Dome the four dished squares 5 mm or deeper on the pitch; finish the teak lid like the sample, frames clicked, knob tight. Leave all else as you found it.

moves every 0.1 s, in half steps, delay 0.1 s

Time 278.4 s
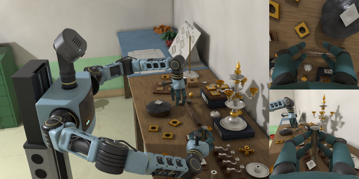C526 R561692524539502592592497461014t519486631i519517630m481516630r481485630e474657452 L550712635502600497470503595042t519529631i519471631m481471631r481529631e478670667

L561510456504384503500
L561510456506384501500
L561510454506384501500
L557512456506386499500
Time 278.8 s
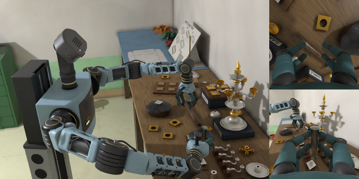C526 R561692524539502592592497461014t519486631i519517630m481516630r481485630e474657452 L561714628500600500417500555042t519529631i519471631m481471631r481529631e489672657

L554510459508394497500
L545508466508410497500
L534506475507432497500
L518502484505460497500
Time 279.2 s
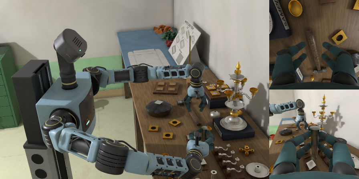C526 R561692524539502592592497461014t519486631i519517630m481516630r481485630e474657452 L570716621499600505400499499042t519529631i519471631m481471631r481529631e498672643

hold
L500498498500494498500
hold
hold
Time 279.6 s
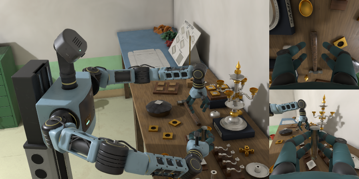C526 R561692524539501592592497461014t519486631i519517630m481516630r481485630e474657452 L572716620499600506401500486042t519529631i519471631m481471631r481529631e500672639

hold
L496514501500498500500
L496530501
L496550501500494500500
L496562501500494498500
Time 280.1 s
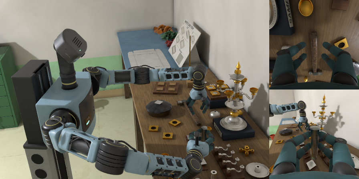C526 R561692524539501592592497461014t519486631i519517630m481516630r481485630e474657452 L572719620499600505401500485042t519529631i519471631m481471631r481529631e500673639

L496566501
L495566503e499518496
L495554503
L495542503
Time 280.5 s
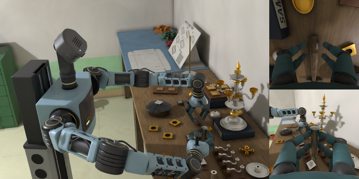C526 R561692524539502592592497461014t519486631i519517630m481516630r481485630e474657452 L572731620499600506401500483042t519529631i519471631m481471631r481529631e499677639

L496524501500500500500
hold
hold
hold
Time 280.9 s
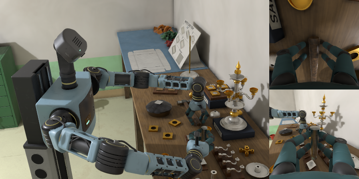C526 R561692524539501592592497461014t519486631i519517630m481516630r481485630e474657452 L572735621499600506402500483042t519529631i519471631m481471631r481529631e498678639

Lt500496500i500505500m500505500r500495500
hold
Lt500496500
Lt500496500i500505500m500505500r500495500
Lt500496500m500505500r500495500
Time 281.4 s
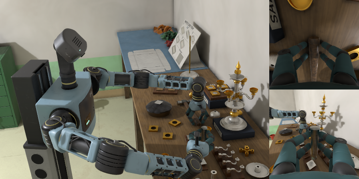C526 R561692524539501592592497461014t519486631i519517630m481516630r481485630e474657452 L572735621499600506402500483036t519526631i519474631m481475631r481525631e498678639

Lt500496500i500504500r500495500
Lt500496500i500504500m500505500r500495500
Lt500496500i500504500m500504500r500495500
Lt500496500i500504500m500502500r500501500
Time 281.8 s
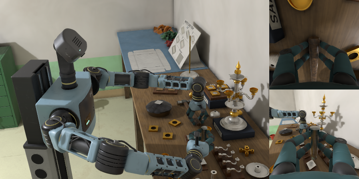C526 R561692524539501592592497461014t519486631i519517630m481516630r481485630e474657452 L572735621499600506402500483028t519521631i519478631m481480631r481520631e498678639

Lt500496500i500504500m500499500r500501500
Lt500495499i500509498m500510497r500490497
Lt500481491i500529486m500531485r500469485
Lt500470482i500544470m500545468r500455469
Lt500467479i500547463m500548462r500453462
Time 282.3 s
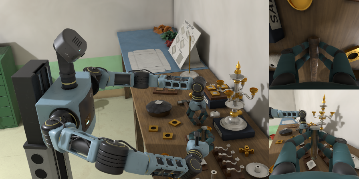C526 R561692524539501592592497461014t519486631i519517630m481516630r481485630e474657452 L572735621499600506401500483022t519519631i519480631m481481631r481518631e498678639

Lt500468480r500453463
Lt499469481
hold
hold
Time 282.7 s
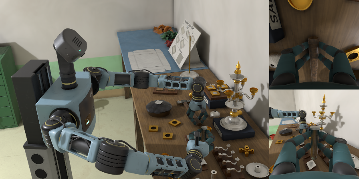C526 R561692524539501592592497461014t519486631i519517630m481516630r481485630e474657452 L572735621499600506402500483019t519517629i519482630m481482631r481517630e498678639

L498476500
L498450502
L499416510
L501396522
L503394547
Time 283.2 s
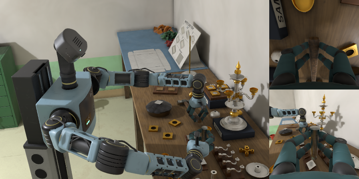C526 R561693524539502592592497461014t519486631i519517630m481516630r481485630e474657452 L572729621499600505402500483019t518517629i519482630m481482631r481517631e498676640

L507408568
L506436572
L505458561
L501478536
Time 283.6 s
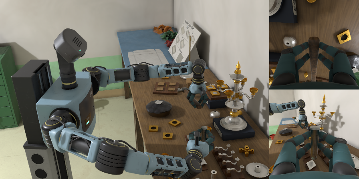C526 R561692524539501592592497461014t519486631i519517630m481516630r481485630e474657452 L574713631499600504402500483019t518517629i519482630m481482631r481517631e499669642

hold
L495494503
hold
hold
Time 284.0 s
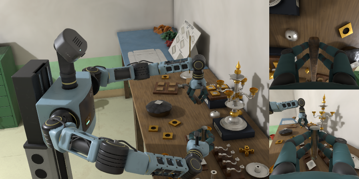C526 R561692524539502592592497461014t519486631i519517630m481516630r481485630e474657452 L574711636499600504401500483019t518517629i519482630m481482631r481517631e499668643

B500500503
B499501510
B497503521
B495505533
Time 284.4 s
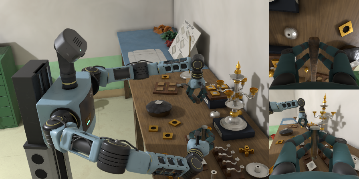C526 R562693527538501593593497462014t519486631i519517630m481516630r481485630e475657452 L573711639499600504402500481019t518517629i519482630m481482631r481517631e498668644

Lt501469482i500546464m500548461 B494507544
B493508554
B492509562
B490509569
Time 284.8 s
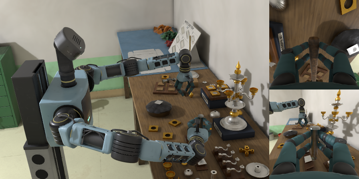C526 R562692551525502597597497475014t519486631i519517630m481516630r481485630e485657464 L557711663499600504405500468019t519517629i519482630m481482631r481517631e484668656

B489510575
B489510579
B489511580
B489511580
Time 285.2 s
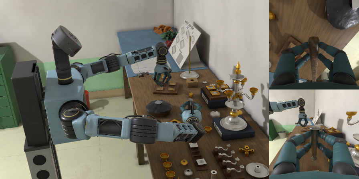C526 R555692589503502600600497497014t519486631i519517630m481516630r481485630e499657486 L526711697498600503415500448019t519517629i519482630m481483631r481517631e457668674

B489511579
B490510577
B490510572
B491509565
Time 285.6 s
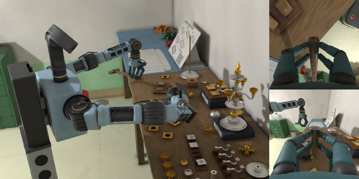C526 R540692626480502598598497520014t519486631i519517630m481516630r481485630e509657513 L487711725497600503429500430019t519517629i519482630m481483631r481517631e425668686

B492508556
Lt499470483r500453462 B494506547
B495505537
B497504527
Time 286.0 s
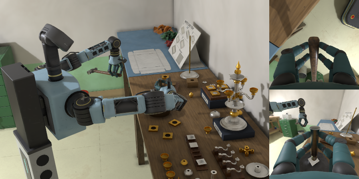C526 R524692649465502593593497535014t519486631i519517630m481516630r481485630e512657534 L456711738497600502441500419019t519517629i519482630m481483631r481517631e399668690

B498502515
hold
hold
hold
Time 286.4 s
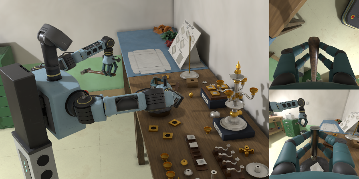C526 R520693654461502592592497539014t519486631i519517630m481516630r481485630e512657541 L449711740497600502444500417019t519517629i519482630m481482631r481517631e392668691

hold
L496496497
hold
hold
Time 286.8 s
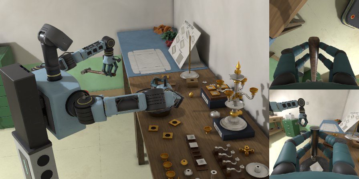C526 R520692654461502592592497539014t519486631i519517630m481516630r481485630e512657540 L449711740497600502444500417019t519517629i519482630m481482631r481517631e392668691

hold
R507510493 L501482476495514493500
R514520490 L506470454486530484500
R518528486502500502500 L510454427480550473500
R518524486 L515444409475564466500
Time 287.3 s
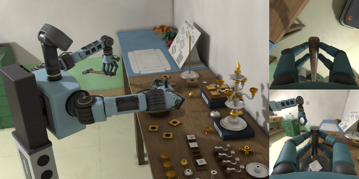C526 R522695653461501592592497539014t519486631i519517630m481516630r481485630e512658541 L450709736503600497436500423019t519517629i519482630m481482631r481517631e389668691

R512518490 L517436395471572460500
L518432389470574455500
L518432387471574451500
R499498496 L520432388471574449500
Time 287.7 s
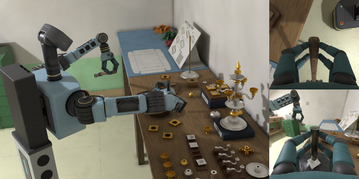C526 R524698652461500592592498539014t519486631i519517630m481516630r481485630e512661542 L454699719522594475412509454019t519517629i519482630m481482631r481517631e381671693

L520432388473572446500
L522432388474570444500e499518496
L522432388474568440500
L522432386474566438500
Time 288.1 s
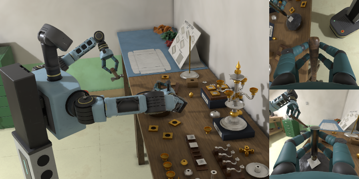C526 R524698652461501592592498539014t519486631i519517630m481516630r481485630e512661542 L458688700535579449407534488019t519517629i519482630m481483631r481517631e378675692

L522434386475562434500
L524434386473558432500
L525434384474554428500
R498496498 L525432384472552425500
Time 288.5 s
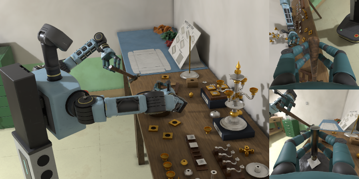C526 R524698652461501592592498539014t519486631i519517630m481516630r481485630e512661542 L462677681537555425425566511019t519517629i519482630m481483631r481517631e380680691

L525432382473548423500t500470484r500453461
L525432382471546423500
Rt499528484i501457469m501457468r501542467 L525438384471542423500
L524450390470536425500e559550452
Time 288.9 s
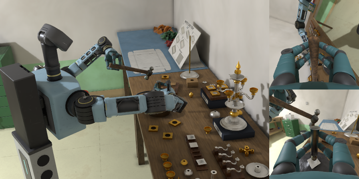C526 R524698652461501592592498539014t519486631i519517630m481516630r481485630e512661542 L467665661531526408463592514019t519517629i519482630m481483631r481518631e388688686

L519482412474528440500
L511512437482518457500
L505522466490510474500
hold
